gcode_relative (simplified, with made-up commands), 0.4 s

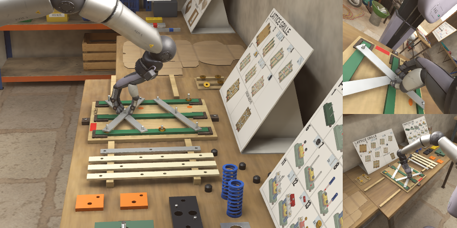R 454 -217 37, -8 -10 -99, -78 62 0, 20, tips 13 23 104, 18 57 105, 3 56 104, -11 57 102. Base. Camera 113 -1562 628, 30 86 -40, 94 -33 1

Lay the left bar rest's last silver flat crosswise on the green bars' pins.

G91 G1 X0.0 Y0.0 Z0.0 A0.0 B0.0 C0.0 S27.1
M100 (thumb) -0.1 -2.3 -0.1
M100 (index) 0.0 1.2 0.0
M100 (middle) -0.2 0.0 0.9
M100 (ring) 0.0 1.3 0.0
